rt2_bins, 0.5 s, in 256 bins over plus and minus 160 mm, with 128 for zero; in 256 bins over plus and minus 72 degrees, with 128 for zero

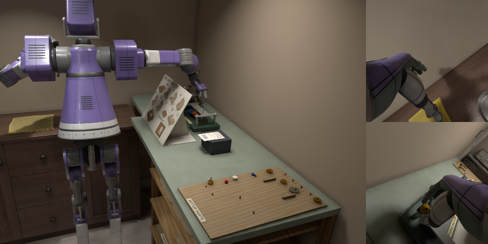R 240 -670 109, -1 0 -100, -89 -46 0, 24, tips 15 27 124, 24 66 125, 7 67 125, -10 41 57. L 496 175 245, 0 0 -100, -100 0 0, 96, tips 15 12 123, 21 -106 124, 4 -106 125, -13 -107 122. Base. Camera -1455 -59 725, 88 -26 -39, -27 -96 4

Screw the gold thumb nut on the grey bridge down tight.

0 128 128 128 128 128 226 186 128 127 128 128 129 128 128 129 129 128 127 134 128 128 128 128 128 128 0 128 128 128 128 128 128 128 128 128 128 128 128 128 128 128
